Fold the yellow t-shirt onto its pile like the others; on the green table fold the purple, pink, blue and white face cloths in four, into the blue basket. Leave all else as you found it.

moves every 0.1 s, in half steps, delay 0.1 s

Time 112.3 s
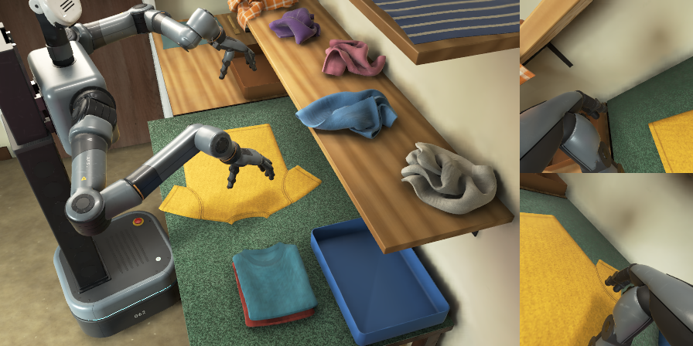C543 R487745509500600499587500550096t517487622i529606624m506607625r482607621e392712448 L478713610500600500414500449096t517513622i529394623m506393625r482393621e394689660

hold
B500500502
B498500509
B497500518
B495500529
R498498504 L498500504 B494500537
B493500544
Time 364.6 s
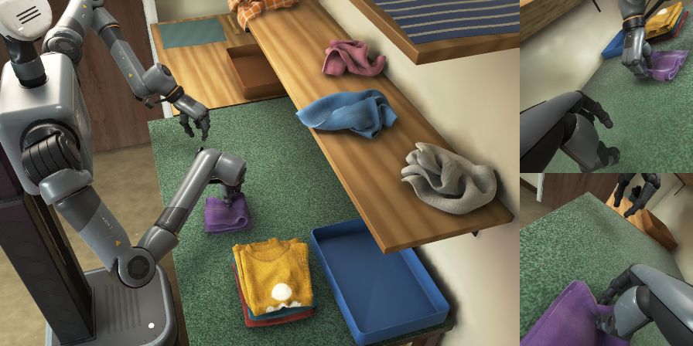C543 R472764504500600491495509599002t516532623i524556624m506544567r487540559e421726417 L446743561508600497406509532017t517477623i526430625m506456575r487460567e358660626

R500502500r500501498
R500498500m500501498r500501499
R502496501r500501499
R502494501m500501499r500501499
R502490496
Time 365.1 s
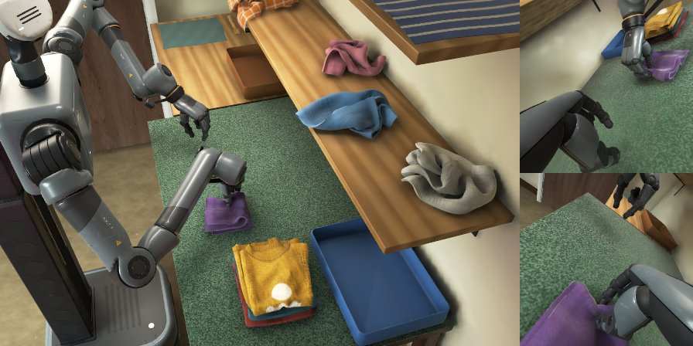C543 R472763504500600491495509599001t516532623i524556624m506544564r487542557e421726417 L446743562508600497406509532017t517477623i526430625m506456575r487460567e358660626

R501488492
R502484490502500501500
R503480488503502499500i499490496
R502474486503502499500
R503466482502502501500
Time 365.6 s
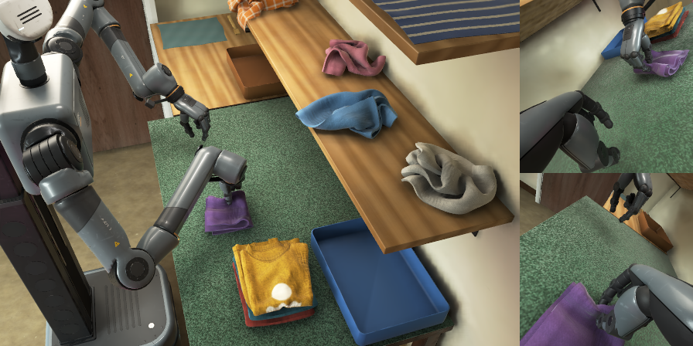C543 R472758502500600492496508600001t516533623i524556624m506545564r486543556e421725416 L446743562508600497406509532017t517477623i526430625m506456575r487460567e358660626

R506462479504502502500
R507458477504504500500
R505456476504504500500
R505454476504506500500
R508456481506512500500
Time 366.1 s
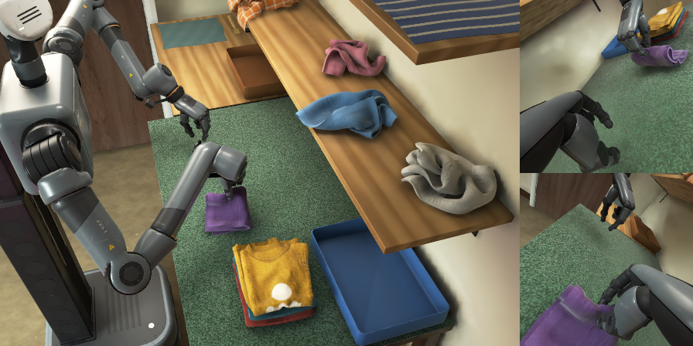C543 R474747496500600496500504600001t516533623i524556624m506545564r486543556e421722411 L446743562508600497406509532017t517477623i526430625m506456575r487460567e358660626

R508460486506516500500
R509464489506518500500
R513466490507518499500t502511497e492504499
R515466491507516499500
R515468491507516499500
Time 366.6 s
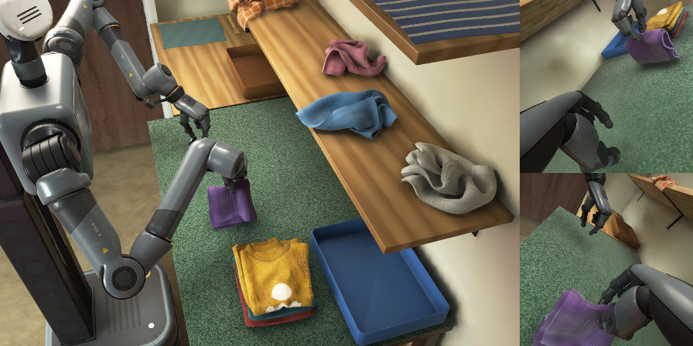C543 R477736493501600503515497599000t515534623i524556624m506545564r486543556e419722408 L446743562508600497406509532017t517477623i526430625m506456575r487460567e358660626

R516472493507518499500t503511497
R517476494507518499500
R517480494507518499500
R515484495507518499500
R515486495508518497500
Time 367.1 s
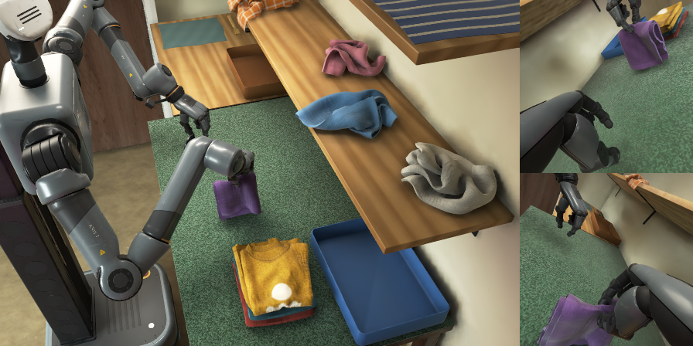C543 R482729491503600509532490594000t515534623i524556624m506545564r486543556e418722408 L446743562508600497406509532017t517477623i526430625m506456575r487460567e358660626

R515486495509516495500
R515488495507516494500
R516490493507518494500
R516490493509518495500
R517488496506516496500
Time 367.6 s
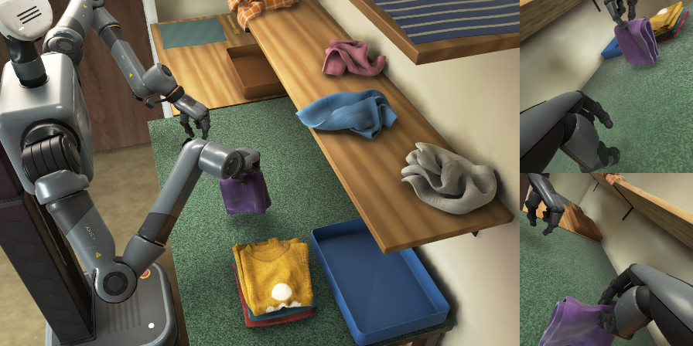C543 R486726490510598515546482587000t514535623i524556624m506545564r486543556e415724408 L446743562508600497406509532017t517477623i526430625m506456575r487460567e358660626

R517490496506516496500
R519492497507518494500
R519492497507518494500
R518492499507518494500
R518492499509518495500
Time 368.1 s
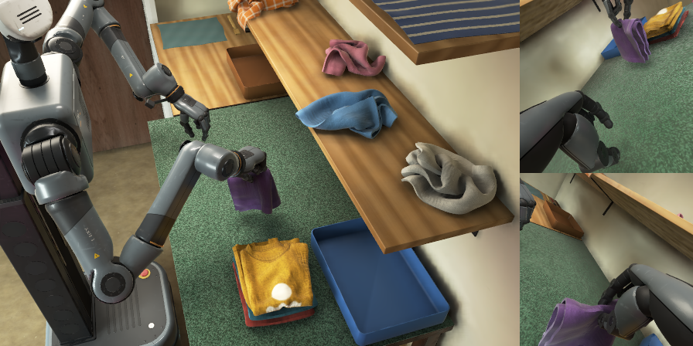C543 R491723489517597519559474577000t514535623i524556624m506545564r486543556e412727409 L446743562508600497406509532017t517477623i526430625m506456575r487460567e358660626

R518494499509516495500
R520494498507516494500
R518496499506516496500
R515498500506514496500
R515500500504512495500
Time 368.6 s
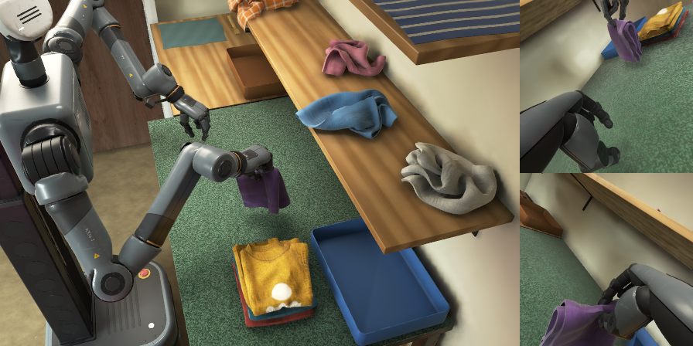C543 R497722488525594523568467565000t514535623i524556624m506545564r486543556e410729413 L446743562508600497406509532017t517477623i526430625m506456575r487460567e358660626

R513500501503510497500
R511498500503508497500
R509498499503508499500
R506500500503506499500
hold
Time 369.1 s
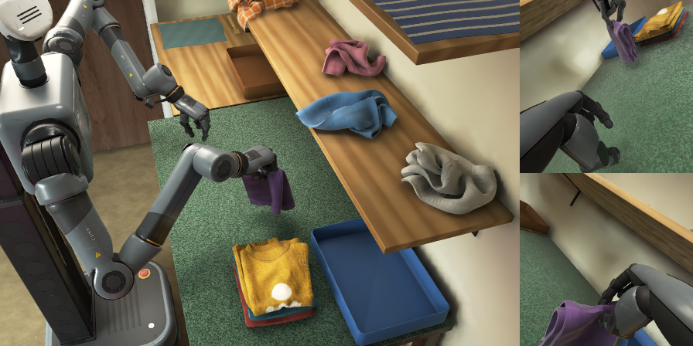C543 R500722489529593523573463558000t513535623i524556624m506545564r486543556e409731415 L446743562508600497406509532017t517477623i526430625m506456575r487460567e358660626

hold
hold
hold
hold
hold
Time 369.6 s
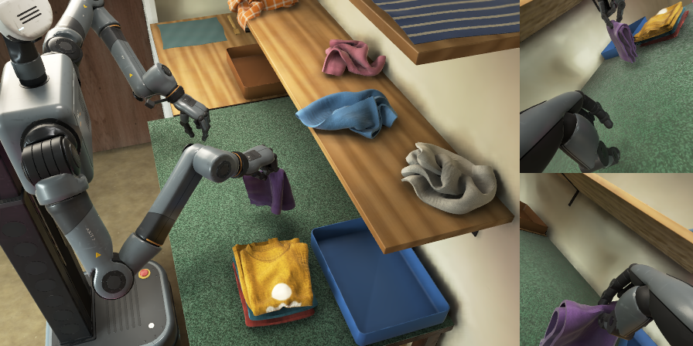C543 R500722489529593523573462557000t513535623i524556624m506545564r486543556e409732416 L446743562508600497406509532017t517477623i526430625m506456575r487460567e358660626

hold
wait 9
R504498502500502500500
R512498503501506498500
R517498505503508497500
R521498506503510497500
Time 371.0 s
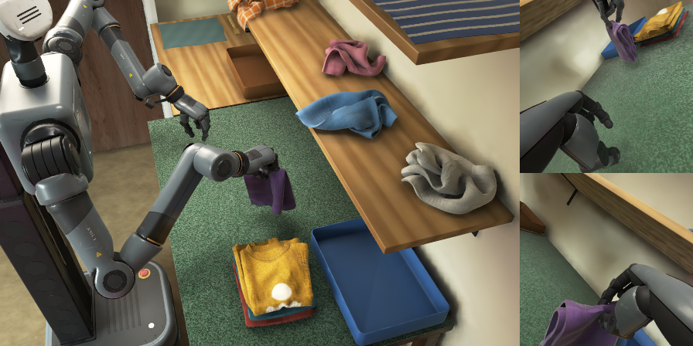C543 R502722489530593523574462556000t513535623i524556624m506545564r486543556e410732417 L446743562508600497406509532017t517477623i526430625m506456575r487460567e358660626

R527496507503512497500
R533496505504514495500
R537496504505518493500
R543496505505520493500
R548496504505520493500
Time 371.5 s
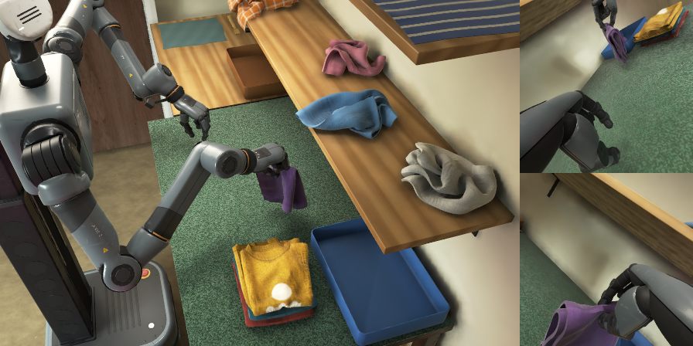C543 R510721490536590522579457544000t513535622i524556624m506545564r486543556e412733423 L446743562508600497406509532017t517477623i526430625m506456575r487460567e358660626

R549494501505522493500
R550496499505524493500
R551496497506524491500
R551496497506524491500
R552496495507522492500i499490496
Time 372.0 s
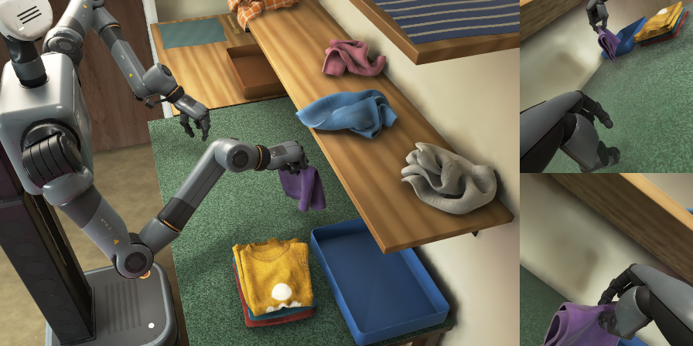C543 R524720490546587518583451525000t513535622i524556624m506545564r486543556e417734433 L446743562508600497406509532017t517477623i526430625m506456575r487460567e358660626

R556496490509520493500
R561498484513520495500
R564498474513518495500
R562498469513516495500
R560498464513514495500
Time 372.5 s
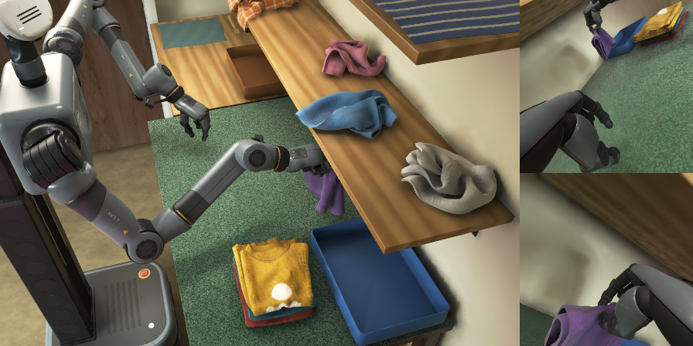C543 R541719486554583516583445504000t512535622i524555624m506545564r486543556e423732442 L446743562508600497406509532017t517477623i526430625m506456575r487460567e358660626

R557498461512514496500
R554498457512514496500
R550498456513516495500
R548500451510516496500
R544500445510514496500
